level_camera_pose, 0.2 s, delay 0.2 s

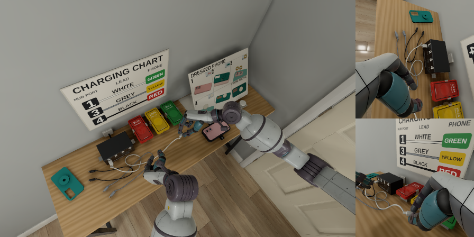R 97 814 403, -44 83 -33, -83 -24 50, 0, tips 22 44 153, 25 68 155, 9 56 79. L -26 788 267, 0 49 87, 67 -65 36, 12, tips 22 -35 153, 23 -81 155, 9 -54 93. Base. Camera 926, 8 86 51, 100 -9 0
R524704351456583467417476550000t500500500i500500500m500500500 L494697317500549587567435536012t500500500i500500500m500500500 B500500500

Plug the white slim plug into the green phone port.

R522702349451577460413458526000t502510497i502490496m500500501 L511693321521538590554419522012
